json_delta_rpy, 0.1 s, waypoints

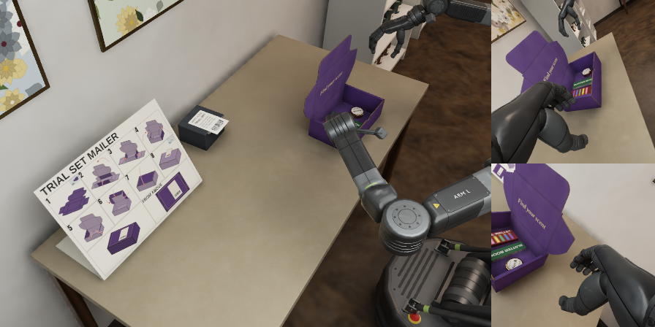R 575 -265 175, 4 24 -97, 90 42 14, 55, tips 15 13 124, 21 83 125, 4 83 125, -12 84 121, -27 85 109. L 486 191 142, 5 -21 -98, -43 88 -21, 59, tips 15 -10 124, 21 -84 125, 4 -84 126, -13 -85 122, -27 -87 109. Base. Camera 124 1159 1089, 41 -55 -73, -80 -60 0

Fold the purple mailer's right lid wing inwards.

{"right": {"position": {"x": 42.0, "y": -6.2, "z": -10.0}, "rotation": {"roll": 15.5, "pitch": 4.4, "yaw": -12.2}, "grip": 0.58, "thumb": {"thumb_x": 0.0, "thumb_y": -1.9, "thumb_z": 0.0}, "index": {"index_x": 0.0, "index_y": -1.2, "index_z": 0.0}, "middle": {"middle_x": 0.0, "middle_y": -1.0, "middle_z": 0.0}, "ring": {"ring_x": 0.0, "ring_y": -0.2, "ring_z": 0.0}, "little": {"little_x": -0.2, "little_y": 1.0, "little_z": 0.4}}, "left": {"position": {"x": 25.9, "y": -18.1, "z": -10.0}, "rotation": {"roll": -5.9, "pitch": -3.9, "yaw": -10.6}, "thumb": {"thumb_x": 0.1, "thumb_y": 0.2, "thumb_z": 0.0}, "index": {"index_x": -0.8, "index_y": 0.3, "index_z": 0.7}, "middle": {"middle_x": 0.0, "middle_y": -0.2, "middle_z": 0.0}, "ring": {"ring_x": 0.0, "ring_y": -0.2, "ring_z": 0.0}, "little": {"little_x": 0.1, "little_y": 0.5, "little_z": -0.1}}, "base": {"forward": 0.1, "left": 0.0, "turn_left": 0.0}}
